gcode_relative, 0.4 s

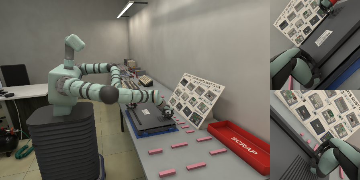R 681 -341 48, 6 0 -100, 100 0 6, 2, tips 15 29 90, 15 49 92, 5 37 53. L 488 -140 49, 6 0 -100, -100 0 -6, 2, tips 15 -28 91, 16 -48 92, 5 -38 53. Base. Camera 278 -1110 534, 22 92 -32, 97 -25 -3

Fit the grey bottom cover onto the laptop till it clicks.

T1 G91 G1 X0.9 Y2.3 Z-13.2 A-0.3 B0.4 C0.2 S0.0
T2 G91 G1 X2.6 Y3.4 Z-13.1 A-0.5 B0.5 C-0.4 S0.1
